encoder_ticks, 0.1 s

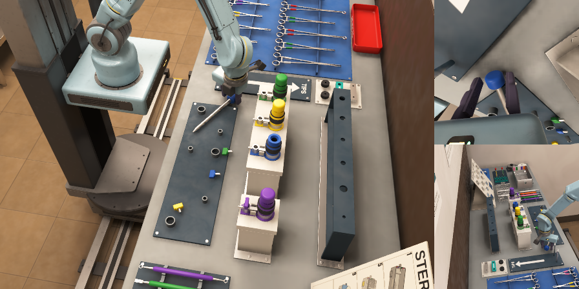R joints 3 30 -19 117 16 42 67, 491 -121 17, 6 9 -99, 87 -50 1, 43. Torso joints 492. Base. Camera 607 -1026 917, -12 62 -77, 98 19 0
2088,2388,1832,3381,2227,2522,2814,43,492,0,0,2048

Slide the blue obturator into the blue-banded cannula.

2087,2387,1833,3388,2232,2514,2814,3,492,0,0,2048
